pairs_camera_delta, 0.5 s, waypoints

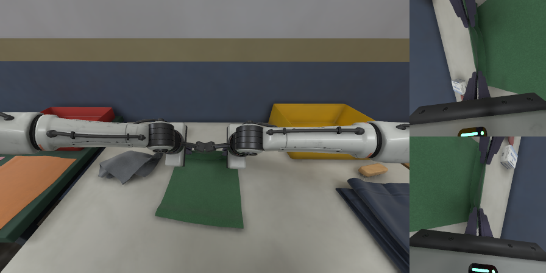R 83 60 597, -7 21 98, 4 -98 21, 6. L -64 56 605, 15 21 97, -5 98 -21, 5. Base. Head 0 36. Camera 449, 0 -81 -58

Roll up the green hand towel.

R: position x=-1 y=+26 z=+2 rotation rx=+11.1 ry=+0.6 rz=-0.3 grip=+1 | L: position x=-1 y=+26 z=+3 rotation rx=+11.0 ry=+0.4 rz=-0.5 grip=-1 | base forward=+0 left=+0 turn_left=+0.0 | head pan=-0.9 tilt=+0.0
